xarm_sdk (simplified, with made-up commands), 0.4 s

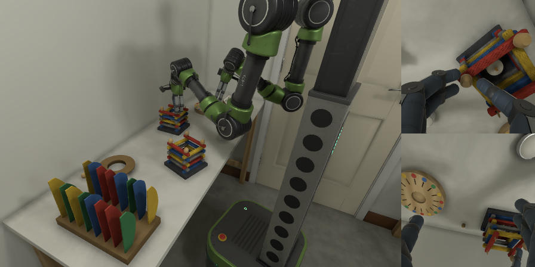R 411 -96 973, 30 0 -95, -45 88 -14, 125, tips 0 -72 145, 12 71 146, -12 70 146. L 514 119 917, 0 0 -100, 86 -51 0, 22, tips 0 20 146, 12 -19 147, -12 -19 146. Base. Camera -204 877 1381, 52 -70 -50, -78 -62 5
right.set_servo_cartesian([410.5, -96.0, 972.6, -171.6, 15.5, -150.6])
right.set_gripper_position(844)
right.move_thumb(0.0, -71.6, 145.4)
right.move_index(11.5, 70.8, 146.5)
right.move_middle(-11.5, 70.4, 146.4)
left.set_servo_cartesian([513.8, 118.8, 917.3, 179.8, 0.2, 59.6])
left.set_gripper_position(150)
left.move_thumb(0.0, 20.2, 145.9)
left.move_index(11.5, -18.8, 146.6)
left.move_middle(-11.5, -19.3, 146.3)
base.move(0.0, 0.0, 0.0)

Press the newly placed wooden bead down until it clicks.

right.set_servo_cartesian([410.4, -95.9, 972.5, -171.6, 15.5, -150.6])
right.move_thumb(0.0, -72.0, 145.5)
right.move_index(11.5, 70.4, 146.2)
right.move_middle(-11.5, 70.5, 146.3)
left.set_servo_cartesian([513.9, 118.6, 911.8, 179.8, 0.1, 59.6])
left.set_gripper_position(110)
left.move_thumb(0.0, 15.2, 144.9)
left.move_index(11.5, -14.8, 146.6)
left.move_middle(-11.5, -15.3, 146.3)
base.move(0.1, 0.0, 0.0)
